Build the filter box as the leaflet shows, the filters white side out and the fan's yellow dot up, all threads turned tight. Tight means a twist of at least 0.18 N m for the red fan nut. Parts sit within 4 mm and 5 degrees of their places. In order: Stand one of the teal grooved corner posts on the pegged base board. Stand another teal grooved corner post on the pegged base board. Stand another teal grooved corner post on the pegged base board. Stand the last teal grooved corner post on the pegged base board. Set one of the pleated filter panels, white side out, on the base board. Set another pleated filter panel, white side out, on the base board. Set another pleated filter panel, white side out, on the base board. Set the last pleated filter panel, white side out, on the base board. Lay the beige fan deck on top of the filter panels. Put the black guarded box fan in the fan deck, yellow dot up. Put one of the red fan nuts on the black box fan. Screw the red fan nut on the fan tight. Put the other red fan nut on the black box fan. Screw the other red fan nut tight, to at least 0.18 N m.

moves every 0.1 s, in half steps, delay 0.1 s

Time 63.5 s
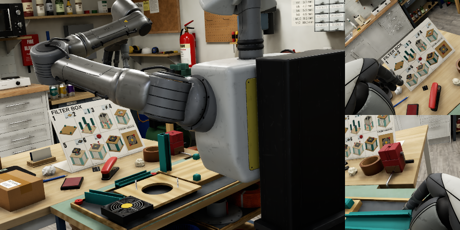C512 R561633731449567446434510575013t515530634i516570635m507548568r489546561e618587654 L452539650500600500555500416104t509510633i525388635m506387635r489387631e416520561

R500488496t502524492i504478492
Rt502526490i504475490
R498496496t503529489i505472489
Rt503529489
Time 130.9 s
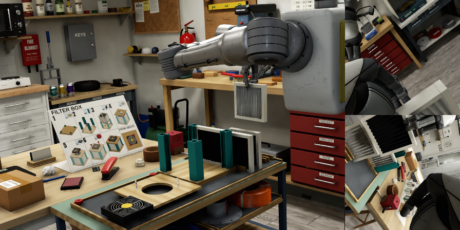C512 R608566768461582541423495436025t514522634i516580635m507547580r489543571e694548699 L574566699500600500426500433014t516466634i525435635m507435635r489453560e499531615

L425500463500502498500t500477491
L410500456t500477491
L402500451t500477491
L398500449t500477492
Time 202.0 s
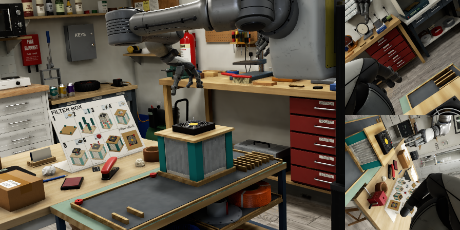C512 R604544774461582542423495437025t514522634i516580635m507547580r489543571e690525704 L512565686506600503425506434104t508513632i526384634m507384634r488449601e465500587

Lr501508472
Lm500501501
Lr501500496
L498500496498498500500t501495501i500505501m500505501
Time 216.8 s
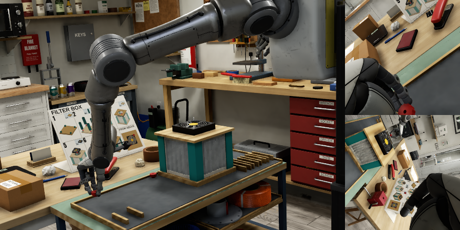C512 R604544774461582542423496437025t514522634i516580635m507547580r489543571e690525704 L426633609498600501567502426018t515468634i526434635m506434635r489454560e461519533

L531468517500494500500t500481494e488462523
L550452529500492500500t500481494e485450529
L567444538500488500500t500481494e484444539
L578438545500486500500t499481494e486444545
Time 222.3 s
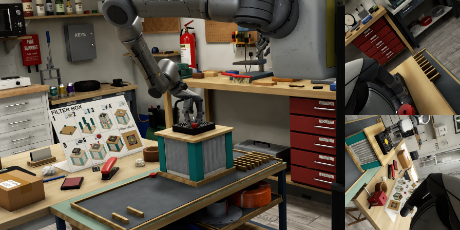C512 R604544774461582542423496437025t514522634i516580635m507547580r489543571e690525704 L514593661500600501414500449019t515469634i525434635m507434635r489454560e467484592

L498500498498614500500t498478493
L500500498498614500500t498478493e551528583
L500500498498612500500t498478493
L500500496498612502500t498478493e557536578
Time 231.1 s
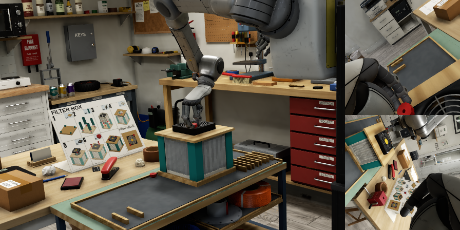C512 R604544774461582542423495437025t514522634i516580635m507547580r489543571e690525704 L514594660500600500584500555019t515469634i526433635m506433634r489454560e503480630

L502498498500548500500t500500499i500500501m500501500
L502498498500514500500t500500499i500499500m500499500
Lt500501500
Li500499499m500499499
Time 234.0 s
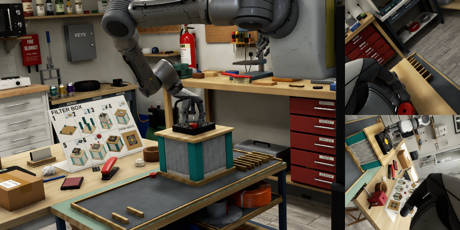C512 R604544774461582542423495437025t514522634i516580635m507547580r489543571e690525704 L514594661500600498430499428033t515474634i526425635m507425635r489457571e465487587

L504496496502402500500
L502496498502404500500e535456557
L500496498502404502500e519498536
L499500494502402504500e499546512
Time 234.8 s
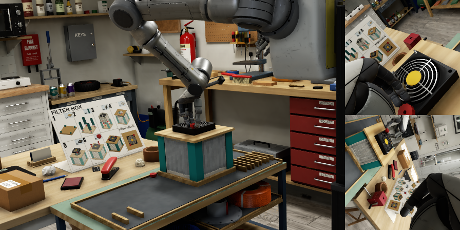C512 R604543774461582542423496437025t514522634i516580635m507547580r489543571e690525704 L514594661502600499561498421033t515474634i526425635m507425635r489457571e472490601

L506496497500416504500t501495500i500505500m500505500
L505498494500458504500t501494500i500507500m500506500
Lt501495500i500506500m500501500
L501496494500500502500t500500499i500506500
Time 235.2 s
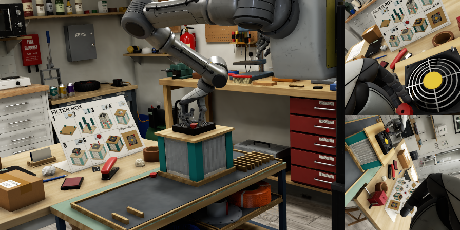C512 R604544775461582541423495437025t514522634i516580635m507547580r489543571e690525704 L515594661501600500590499457022t515469635i526432636m507430636r489457571e477494607

Lt500495499i499503499m499504499
Lt501488497i499506498m499508497r500500498
Lt502483496i498508497m500510497r500500497
L500498498500522500500t501484495r500500497
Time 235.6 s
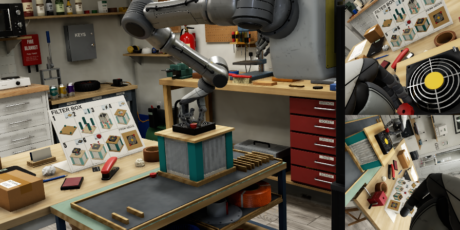C512 R604544774461582542423496437025t514522634i516580635m507547580r489543571e690525704 L515594661500600499590500457019t516468634i526433636m506431636r489457570e477494608

L500498496500560500500t501485495i498509497r500500497e478476472
L500498496500588500500t501483495m499509496r500500497
L501498494500598498500t501483495r500500497e461468440
L499498494500598498500t501481494i499510497r500499497e455488424
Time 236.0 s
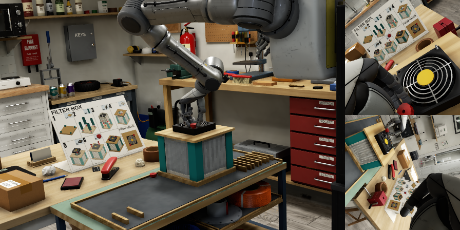C512 R604544774461582542423495437025t514522634i516580635m507547580r489543571e690525704 L515594661499600499564500423019t516468634i526433636m507432636r489457566e471489600

L499498494500596498500t502479493i498511496m500510496r500499497
L498498496502592498500t502478493r500499497
L500498496500592498500t502478493r500499498
L500498496500592498500t501478493
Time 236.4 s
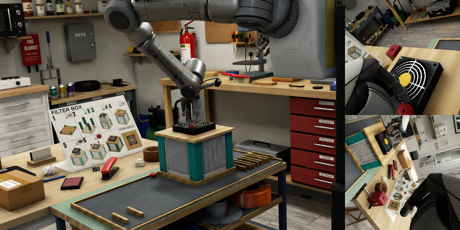C512 R604544774461582542423495437025t514522634i516580635m507547580r489543571e690525704 L515594661499600499502499400018t516467634i525434635m506432636r489455562e465486588

L498498496500594498500t501478493r500499499
L498496496500598498500t501478493r499498499
L498496496498604498500t501478493e507506517
L498498496498608498500t501478493
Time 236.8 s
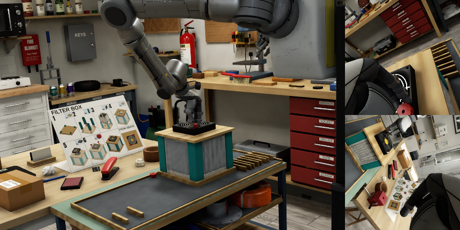C512 R604544774461582542423495437025t514522634i516580635m507547580r489543571e690525704 L515594660499600500438499421018t516468634i525434635m506432636r489453560e465485588

L496500496498610500500t501478493e523520552
L498498498498610498500t501478493
L500498498498610500500t501478493
L500498498498610500500t501478493
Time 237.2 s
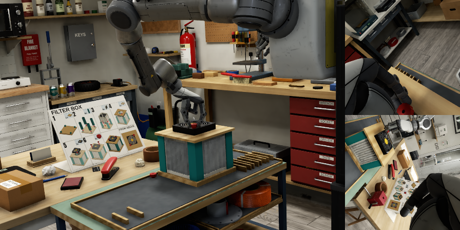C512 R604544774461582542423496437025t514522634i516580635m507547580r489543571e690525704 L514594660499600500401499487018t516467634i525434635m506432636r488453560e471489599

L500496498498610500500t501478493
L500496498498610500500t500478493
L500498498498610502500t500478493
L500498498498610502500t500478493
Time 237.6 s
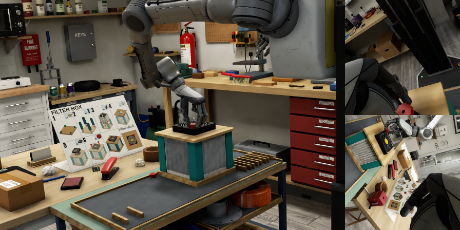C512 R604544775461582542423496437025t514522634i516580635m507547580r489543571e690525704 L514594660500600501420499561018t516467634i525434635m506432636r488453560e483491615

L502496498498610502500t500478493
L502496498498610502500t500478493
L502498498500610502500t500478493
L502498498500610502500t500478493
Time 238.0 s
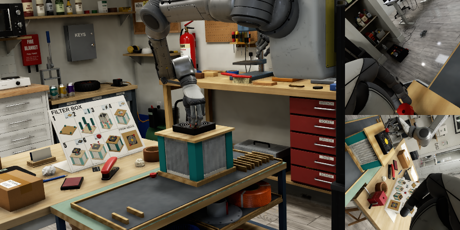C512 R604544775461582542423496437025t514522634i516580635m507547580r489543571e690525704 L514594661500600501486499599018t516467634i525434635m506432636r488453560e496488626

L502496496498610502500t500478493
L502496496498610502500t500478493e536472521
L502498496498610500500t500478493e519478510
L500498498500610500500t499478493e508480503
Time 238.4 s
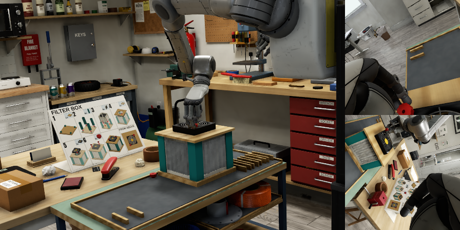C512 R604544775461582542423495437025t514522634i516580635m507547580r489543571e690525704 L514594661500600500560500580018t516467634i525434635m506432636r488453560e502481630

L502498498500610500500t499478493
L502496496500588502500t499489497i499506498m500505498
L502496496500546502500t500499500i500500501m500501500
Lt500501500i500499500m500499500
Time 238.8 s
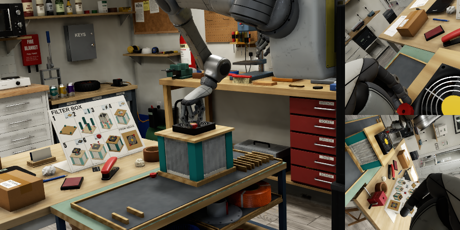C512 R604544774461582542423496437025t514522634i516580635m507547580r489543571e690525704 L514594661500600500597500525019t515468634i525433636m506432636r488453560e504475631

hold
Lt500501499i500500499m500499499
Lt500501500i500499500
Lt499504500i500495500m500495500
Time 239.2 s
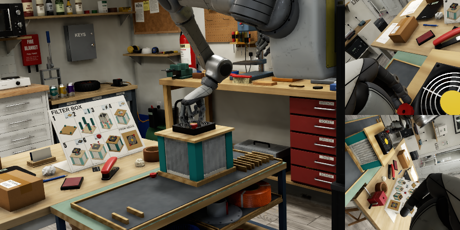C512 R604544774461582542423495437025t514522634i516580635m507547580r489543571e690525704 L514594661500600500597500524023t515470634i526431636m506430635r488453560e504475631

Lt499505500i500493500m500494500r500502505
Lt499503500m500496500r500501505
Li500498500r501501506
L500500496500476500500r501501505
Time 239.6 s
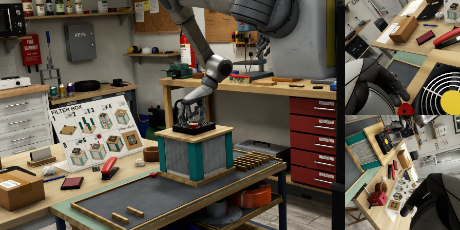C512 R604544774461582542423495437025t514522634i516580635m507547580r489543571e690525704 L514594661500600500597500524033t514474634i526425636m506425635r489454566e504475631

L500498496502434500500r500502505
L500498498502400500500
L500498498500388500500r500501502
L498500496500386500500
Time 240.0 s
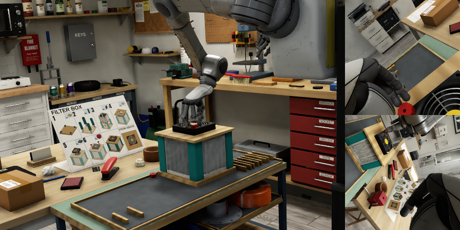C512 R604544774461582542423495437025t514522634i516580635m507547580r489543571e690525704 L515593661499600500566501575033t514474634i526425636m506425635r489457571e501484629

L498500496500388500500
L500500496502388498500
L500498496502386498500e455542464
L498498496502386500500
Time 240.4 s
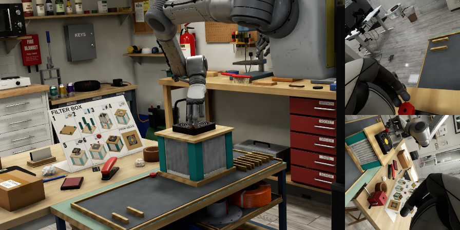C512 R604544774461582542423495437025t514522634i516580635m507547580r489543571e690525704 L515593661499600500492500600033t514474634i526425636m506425635r489457571e492493624

L496500496502386500500
L498500496502386498500
L498498496502386498500
L498498496502386498500e437506424
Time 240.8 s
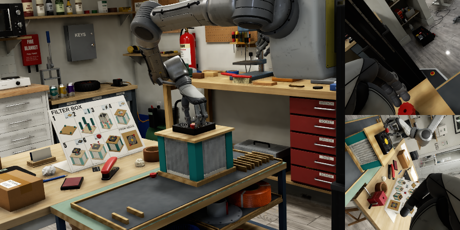C512 R604544774461582542423495437025t514522634i516580635m507547580r489543571e690525704 L514593661499600499422500563033t514474634i526425636m506425635r489457571e480498611

L499498494502386498500
L501498494502386498500
L501498494502386500500
L500498496504386500500
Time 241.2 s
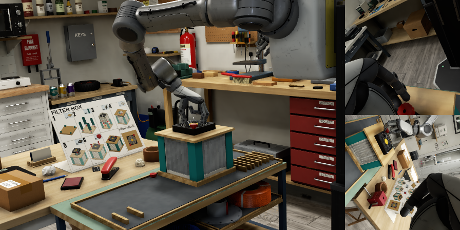C512 R604544774461582542423495437025t514522634i516580635m507547580r489543571e690525704 L514594660499600498401499487033t514474634i526425636m506425635r489457571e468496594

L500498496504388500500
L502498496504394498500
L502496496504404500500
L504496496502412500500t501496500i500504500m500504500
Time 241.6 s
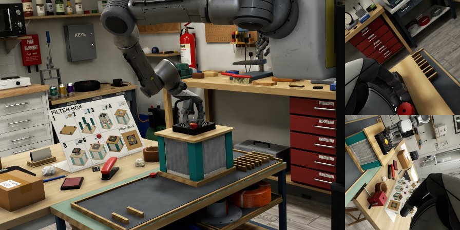C512 R604544774461582542423495437025t514522634i516580635m507547580r489543571e690525704 L514594660500600499437499423033t514474634i526425636m506425635r489457571e465487586

L504496498502416500500t501495500i500506500m500505500
L500498496502434502500t501495500i500506500m500505500
L499498494502466502500t500500499i500506500m500505500
L499498494502490502500t500501500i500506500m500505500
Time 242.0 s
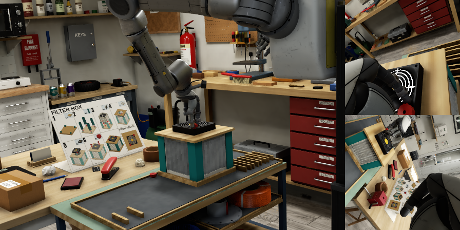C512 R604544775461582542423495437025t514522634i516580635m507547580r489543571e690525704 L514593661500600499477499403023t515470634i526432636m506431636r489457571e469478593

Li500506500m500505500
Lt500496500i499503499m500502499
Lt501487497i498506497m500505497r500499498
Lt502480494i498510496m500508496r500500497
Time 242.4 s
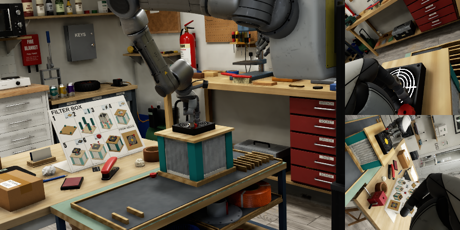C512 R604544774461582542423495437025t514522634i516580635m507547580r489543571e690525704 L514593661500600500477499403020t515470634i526434636m507433635r489456571e469477594

L502498496500514500500t502480494i498511496m500509496r500500497
L502498496500538500500t501480494i498513496m500511496r500500497
L500498496500560500500t501483495i498512496m499510496r500500497
L499498494500572500500t501484496i499510497m499508497r500500497
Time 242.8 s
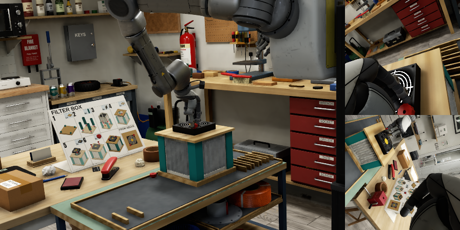C512 R604544774461582542423495437025t514522634i516580635m507547580r489543571e690525704 L515594660499600499455499411018t515469634i526435635m507434635r489456566e466481589

L499498494500584500500t501482494i498511496m500509496r500499497
L500498496500596500500t501480494i498512496m500510496r500499497
L500498496500606500500t501480494r500499497
L500498496498610498500t501480494
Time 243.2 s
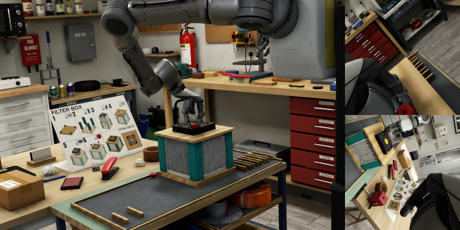C512 R604544774461582542423496437025t514522634i516580635m507547580r489543571e690525704 L514594660498600501410499457018t515469634i526435635m506434635r489455562e465494587

L500498496498610500500t501480494r500499498
L500498496498610500500t501480494
L500498496498610502500t501480494r500498499
L501498494498610502500t501480494
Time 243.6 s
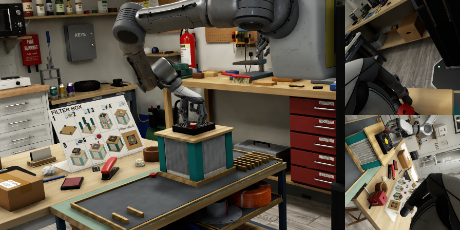C512 R604544775461582542423496437025t514522634i516580635m507547580r489543571e690525704 L514594660500600501406499534018t515469634i526435635m506434635r489454560e473499602

L501498494498610502500t501480494
L500498496498610502500t501479493i498511496e572488587
L500498496498610504500t501479493m500509496
L500498496500610504500t501479493
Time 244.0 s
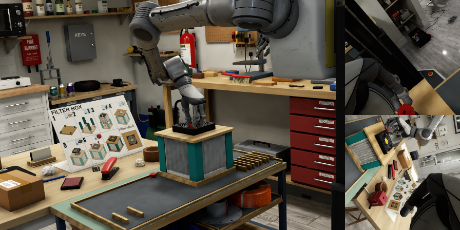C512 R604544775461582542423496437025t514522634i516580635m507547580r489543571e690525704 L514594660500600501457499590018t515469634i526435635m506434635r489453560e485496617

L500498496500610504500t501479493
L498498496500610502500t501479493
L498498496500610502500t501479493
L500498498500612504500t501479493
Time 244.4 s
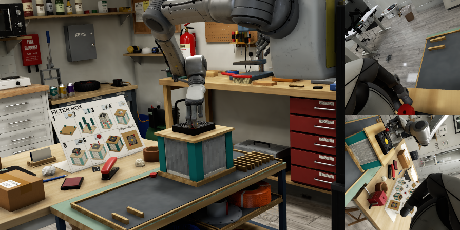C512 R604544774461582542423495437025t514522634i516580635m507547580r489543571e690525704 L514594660501600501534498594018t515469634i526435635m507434635r489453560e495490626

L500498498500610504500t501479494e544450528
L500498498500610502500t501479494
L498496496500610502500t501479494
L500496496500610502500t501478494
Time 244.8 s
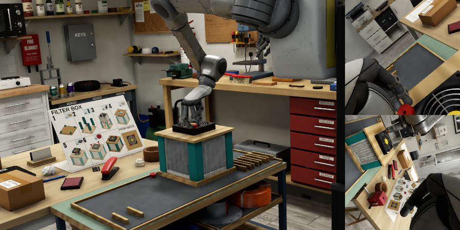C512 R604544774461582542423495437025t514522634i516580635m507547580r489543571e690525704 L514594660500600501591499542018t515469634i526435635m507434635r489453560e501479629

L500498496500608502500t501478494
L500498498500608500500t501478493
L500498496500608500500t501478493
L500498496500606502500t501479493e501460490
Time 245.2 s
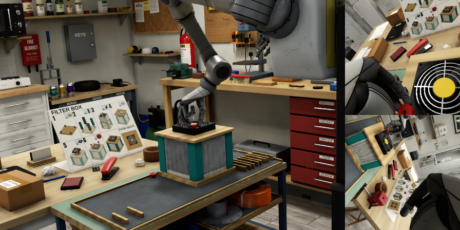C512 R604544774461582542423495437025t514522634i516580635m507547580r489543571e690525704 L514594661500600500594500465018t515469634i527435635m507434635r489453560e503469628

L500498496500606502500t501479493
L502498496498606500500t500479493e436490450
L501498494500584500500t500489497i499505498m500505498e413508436
L497498494502542498500t500501500i500501500m500501500
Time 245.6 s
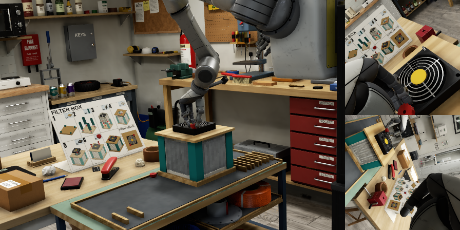C512 R604544775461582541423495437025t514522634i516580635m507547580r489543571e690525704 L514594661499600499548500412019t515469634i527434635m507433635r489453560e493466620

Li499500500m500500499
Lt500501500i499500500m500500499
Lt500501500m500499500
Li500500499
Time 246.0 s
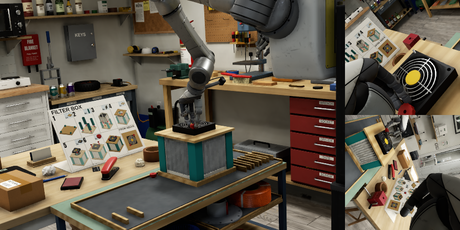C512 R604544775461582542423495437025t514522634i516580635m507547580r489543571e690525704 L514594661500600500544500410023t515471634i526433636m507432635r489453560e491466618

Lt499504500i500495499m500495500
Lt499505500i500491500m500492500r500502505
Lt499503500m500494500
Lt500499500i499497500r500501506
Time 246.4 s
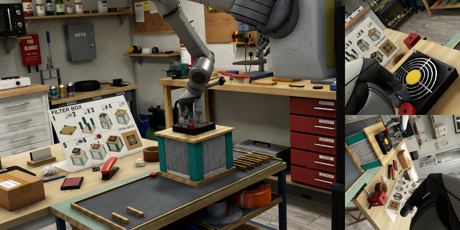C512 R604544774461582542423496437025t514522634i516580635m507547580r489543571e690525704 L514594660500600500544500410034t514475634i526425635m507425635r489455564e491466618

L500498498500482500500t500499500r500501506
L500498498502446500500
L500500496502414500500r500501503
L501500494500396500500r500501502e529540535
